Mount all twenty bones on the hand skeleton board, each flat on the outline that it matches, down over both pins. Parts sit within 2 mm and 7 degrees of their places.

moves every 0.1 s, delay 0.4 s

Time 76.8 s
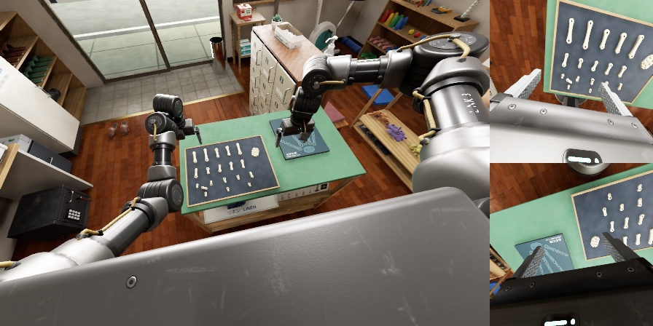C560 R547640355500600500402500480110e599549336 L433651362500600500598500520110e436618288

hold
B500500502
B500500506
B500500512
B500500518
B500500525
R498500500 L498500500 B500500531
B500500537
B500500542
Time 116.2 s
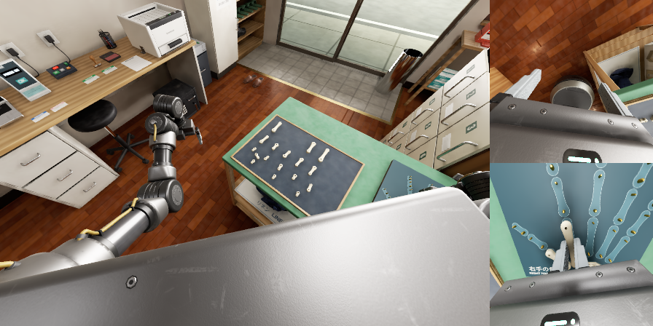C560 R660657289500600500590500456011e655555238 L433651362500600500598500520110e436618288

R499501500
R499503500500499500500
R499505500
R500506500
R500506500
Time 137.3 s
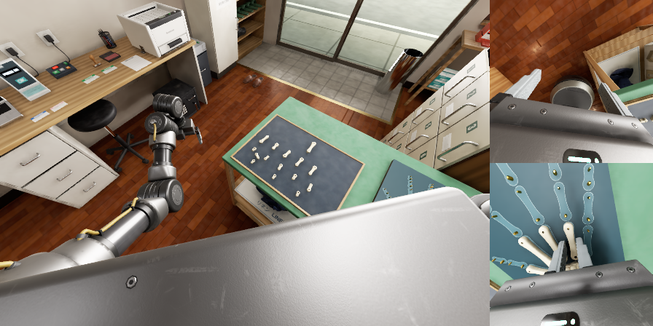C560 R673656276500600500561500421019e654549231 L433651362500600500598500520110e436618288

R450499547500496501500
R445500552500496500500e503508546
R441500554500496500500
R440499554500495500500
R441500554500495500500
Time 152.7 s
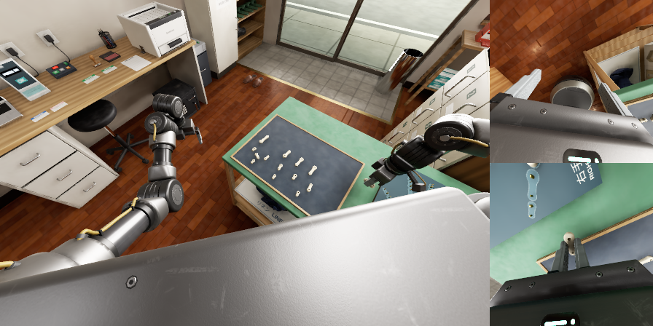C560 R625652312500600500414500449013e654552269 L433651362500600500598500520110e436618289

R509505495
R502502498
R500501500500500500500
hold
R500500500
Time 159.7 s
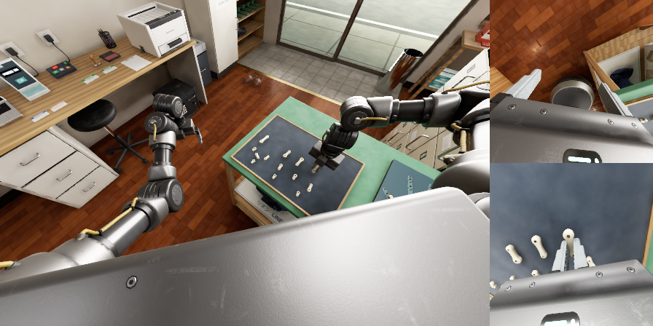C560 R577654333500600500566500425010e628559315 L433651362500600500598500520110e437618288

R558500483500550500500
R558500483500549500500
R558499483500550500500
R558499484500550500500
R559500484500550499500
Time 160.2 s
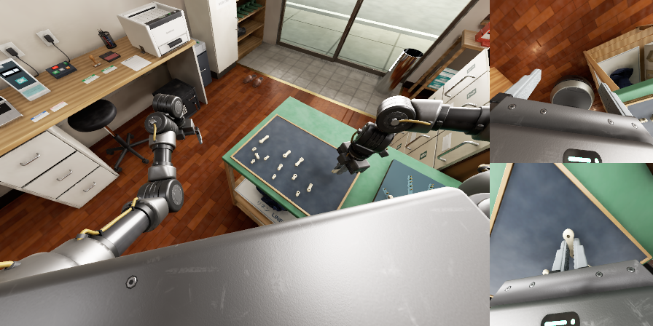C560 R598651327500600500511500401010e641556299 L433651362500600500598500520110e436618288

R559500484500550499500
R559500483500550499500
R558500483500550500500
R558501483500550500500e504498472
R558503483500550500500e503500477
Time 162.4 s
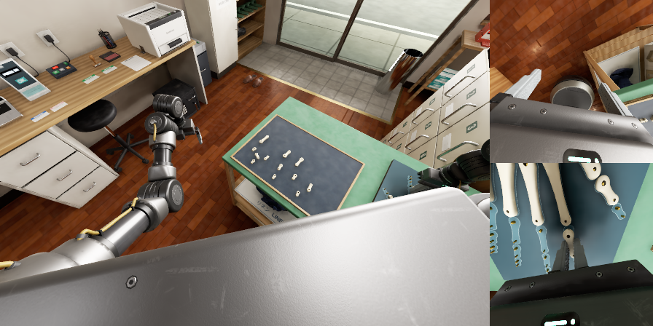C560 R669658307501600500410501543010e655551259 L433651362500600500598500520110e436618288

R500506500
R500505500
hold
hold
R500500500500500500510
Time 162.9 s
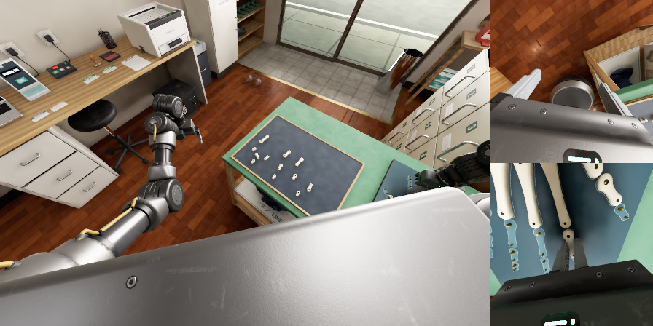C560 R669660307500600500410500544010e655552261 L433651362500600500598500520110e436618288

R500500500500500500508
hold
hold
hold
R499496500
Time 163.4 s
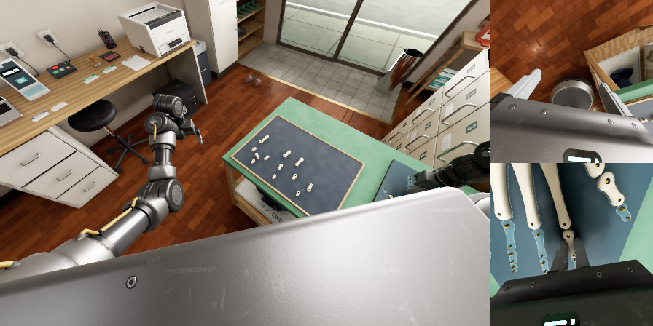C560 R669661307500600500410500544020e655552262 L433651362500600500598500520110e436618288

R499491500
R499485500
R498481500500499500500
R492480504500495500500
R484481508500491500500
R471487514500484500500
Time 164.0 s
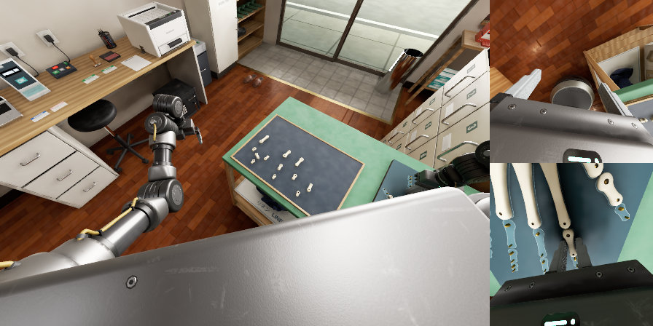C560 R669660307500600500410500544018e655552261 L433651362500600500598500520110e436618288

R460493520500478500507
R447498526500471500500
R440500530500468500500
R435500533500465500500
R434500533500464500500
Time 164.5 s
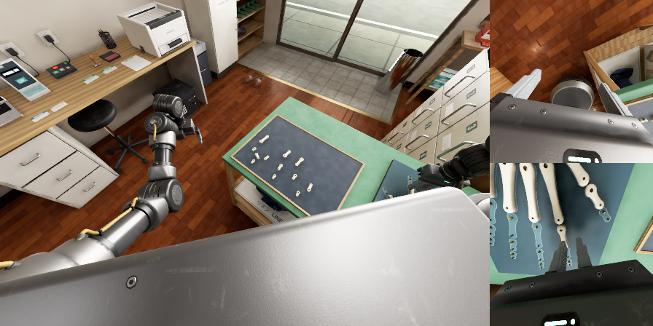C560 R661651311500600500405500530018e655550260 L433651362500600500598500520110e436618289

R433500533500464500500
R433500532500464500500e482505554
R434499533500464500500e476503557
R434499533500464500500
R434500533499464500500
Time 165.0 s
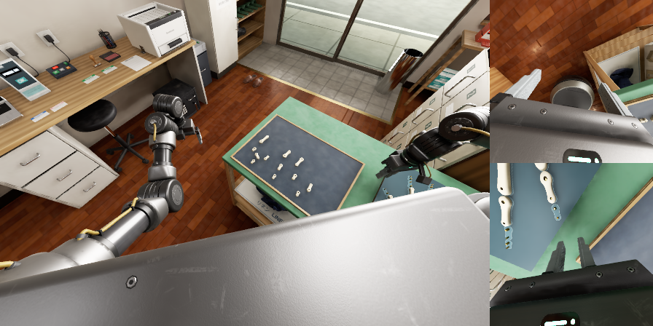C560 R635651324500600500402500481025e653552273 L433651362500600500598500520110e436618288

R434500532499464500500
R434500533500464501500
R433500532500464501500e452502552
R435499532500465500500e447499550
R433499533501464500500e443498547
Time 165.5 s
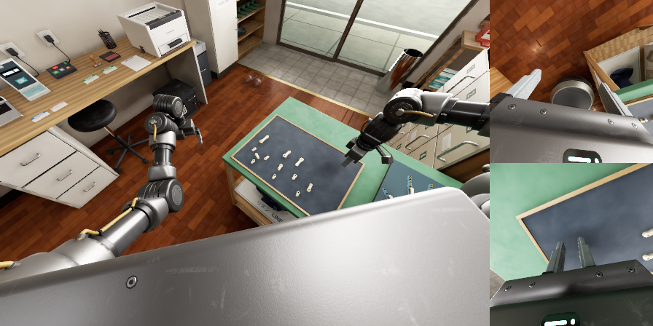C560 R603652339501600500430500429025e641555301 L433651362500600500598500520110e436618288

R435500532501465500500e442499541
R434499533500464500500
R434499532500464500500
R435499532500465500500
R438500531501466501500
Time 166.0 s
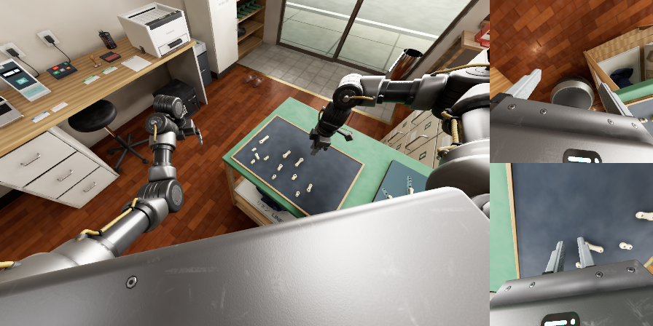C560 R572652355500600500483500401025e617556326 L433652362500600500598500520110e436618288

R441501530501468501500
R450505525501473500500
R462510519501479500500
R476517511501486500500
R487520506500493500500
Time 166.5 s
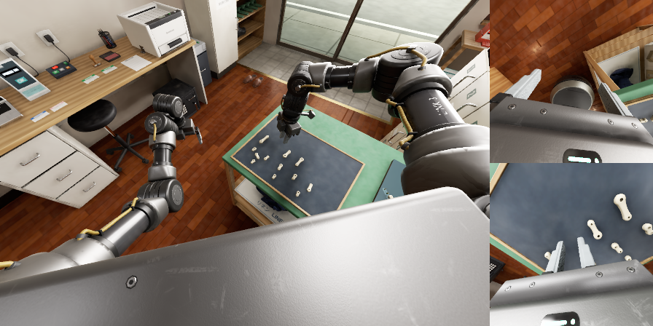C560 R540651370500600499541499409025e585555341 L433651362500600500598500520110e437618288

R496522502500497500500
R499519501
R500514500
R500509500
hold
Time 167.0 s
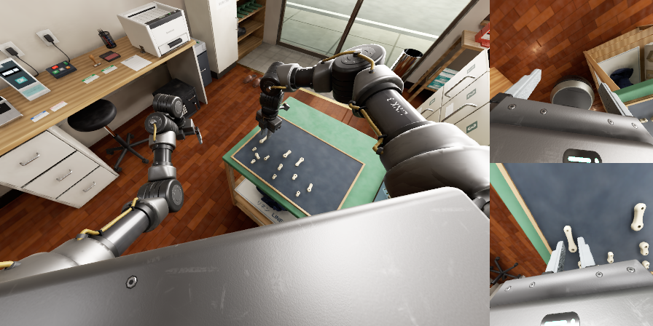C560 R524657379500600500568499426025e564559344 L433651362500600500598500520110e437618288

hold
R500500500
hold
hold
R500500500500500500475
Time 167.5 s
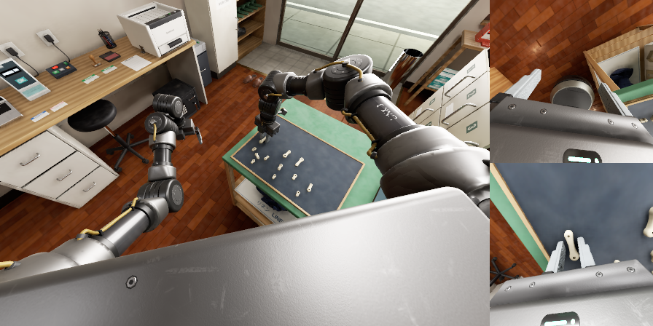C560 R523663379500600500568500427025e562563343 L433651362500600500598500520110e437618288

hold
hold
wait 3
R500497499
R500493499e500492502
R501486499
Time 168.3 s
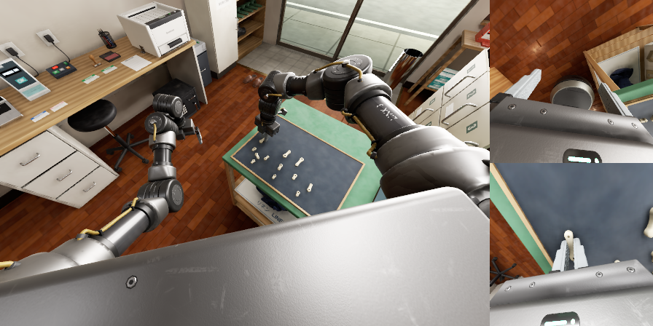C560 R523663379500600500568500427010e562563343 L433651362500600500598500520110e437618288

R504480498
R512476494
R522476489
R535481482500499500500
R547488476
R557495471
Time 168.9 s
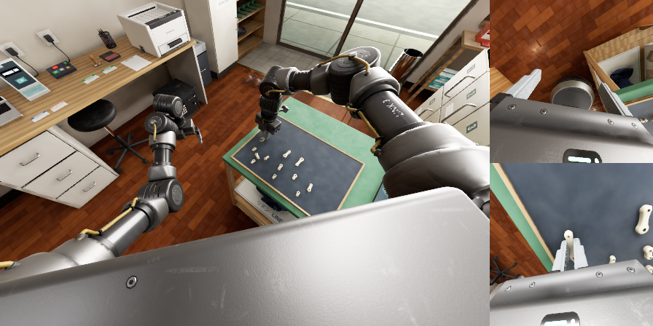C560 R524658379500600500568500427010e564559343 L433651362500600500598500520110e437618288

R563499468499499500500
R565500467499498500500e564492476
R566500466
R565500466500498500500
R566500466
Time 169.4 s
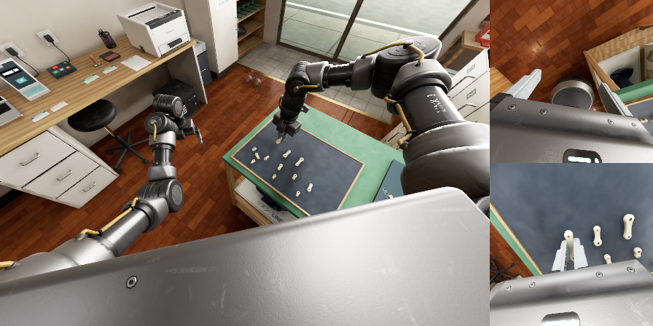C560 R547651367500600501569500428010e593553339 L433651362500600500598500520110e436618288

R566500466
R566500466499499500500
R566500466499498500500
R566500466
R566499466500498500500
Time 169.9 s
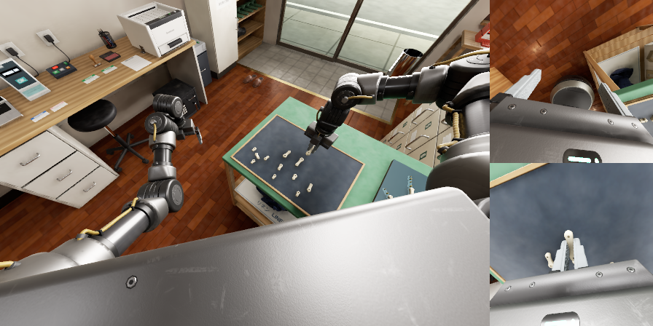C560 R576651352500600501571501430010e617551326 L433651362500600500598500520110e436618288

R566500466
R566500466500499499500
R566500466500499499500
R565499467
R565500467500498500500
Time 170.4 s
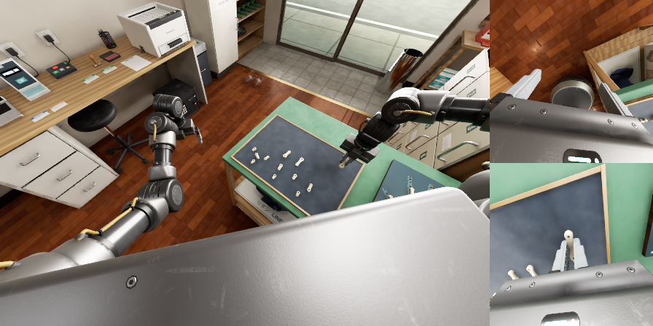C560 R607651336499600500573500432010e641551300 L433651362500600500598500520110e436618288

R565500466e510508448
R565500467500498499500e508507453
R565502467e505507460
R566504466500498499500
R561506469
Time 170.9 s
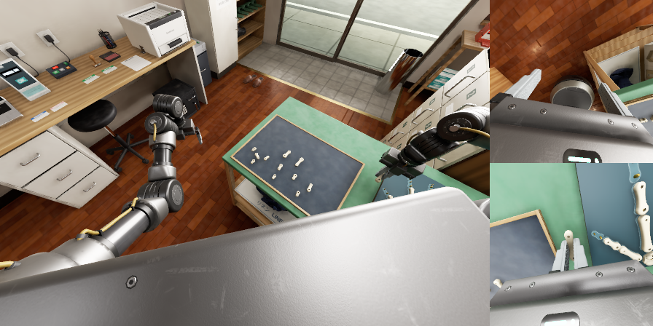C560 R639651320499600500575500433010e653553271 L433651362500600500598500520110e436618288

R554508472
R543509479500499499500
R531509484
R519508491
R509506495
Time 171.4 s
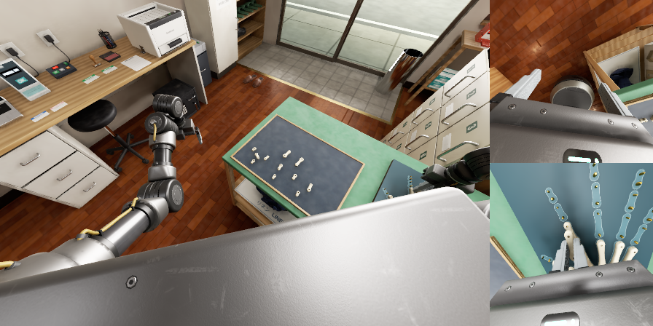C560 R670653305499600500576501435010e656555253 L433651362500600500598500520110e436618289

hold
hold
hold
hold
hold
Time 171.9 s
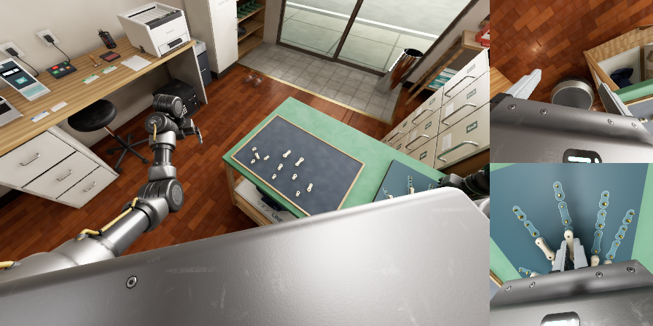C560 R681657298500600500577500436010e656554253 L433651362500600500598500520110e436618288

R500502501
R500504501
R500506501
R500506500
R500506500
R500506499
R500505500
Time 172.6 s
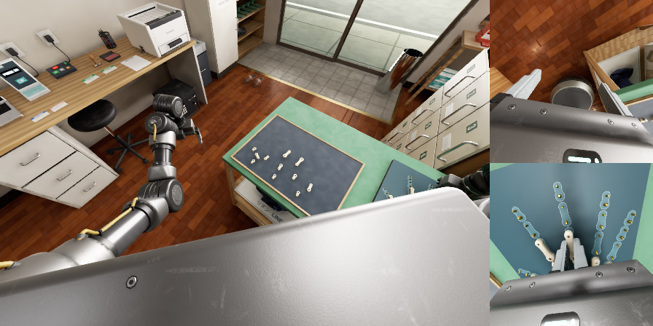C560 R681658299500600500577500436010e656554254 L433651362500600500598500520110e436618288

R500505500
hold
hold
hold
R500500500500500500510
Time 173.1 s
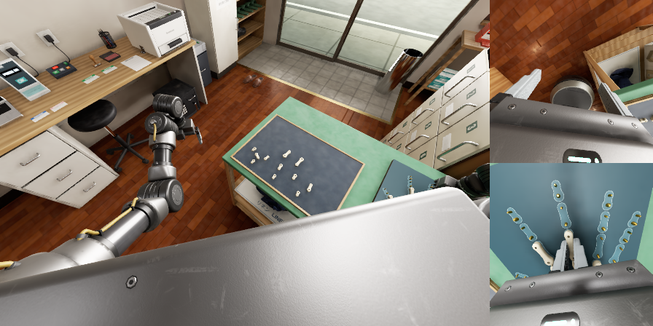C560 R681661299500600500577500436010e656555256 L433651362500600500598500520110e437618288

R500500500500500500508
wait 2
R499498500
R499494500
R499488500
R499483500
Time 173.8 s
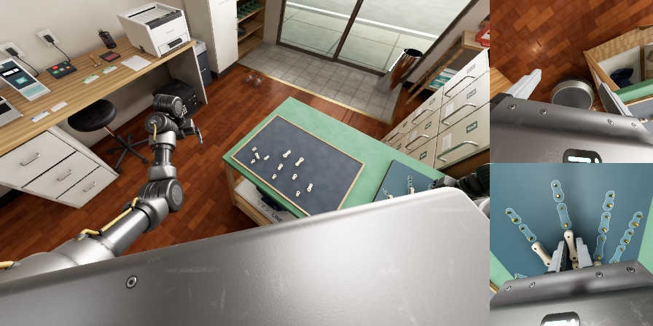C560 R681661299500600500577500436018e655555256 L433651362500600500598500520110e436618288

R495481501
R487481504
R475484509
R462490515
R448496520500501500508
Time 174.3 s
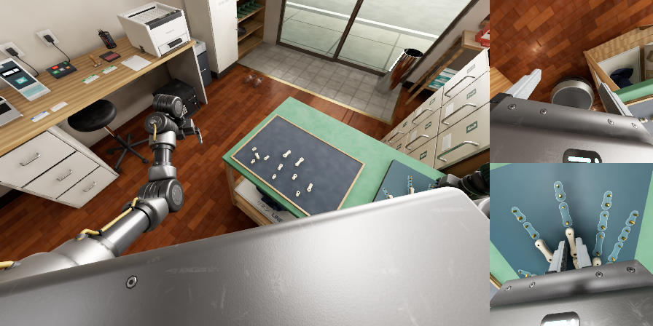C560 R681658299500600500577500436018e656554254 L433651362500600500598500520110e436618288

R436499525
R429499527500502501500
R427499528
R425500528
R426500528500501500500
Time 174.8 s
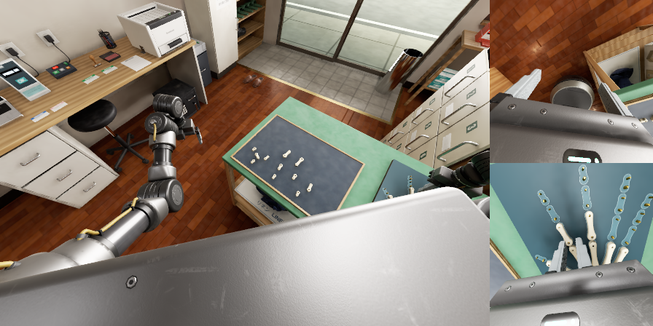C560 R667651304501600500576500435018e656553252 L433651362500600500598500520110e436618289

R425500528
R425500528500502501500e482499564
R426500528e474497568
R426499528500502501500
R425499528
